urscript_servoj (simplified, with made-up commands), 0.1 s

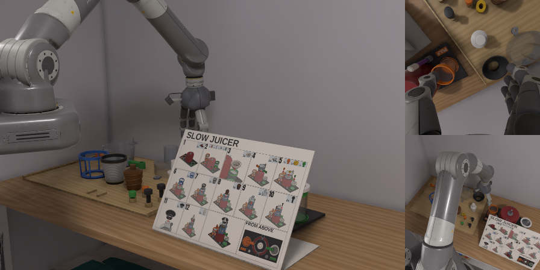R joints -46 47 -17 90 6 48 -79, 581 344 190, 6 3 -100, 4 100 3, 147, tips 0 -86 176, 30 83 178, 0 84 178, -30 83 178. Torso joints 978. Base. Camera 63 -1300 595, 30 93 -22, 95 -31 -2
servoj([-0.8009, 0.8268, -0.3020, 1.5774, 0.1049, 0.8384, -1.3866])
rq_move(9)
set_thumb([0.000, -0.086, 0.176])
set_index([0.030, 0.083, 0.178])
set_middle([0.000, 0.084, 0.178])
set_ring([-0.030, 0.083, 0.178])
set_torso([0.978])
set_base([0.000, 0.000, 0.0000])

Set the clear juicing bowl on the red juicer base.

servoj([-0.8941, 0.8478, -0.2916, 1.5486, 0.0903, 0.8272, -1.3954])
set_index([0.030, 0.084, 0.178])
set_ring([-0.030, 0.084, 0.178])
set_torso([0.979])
set_base([0.000, 0.000, 0.0002])
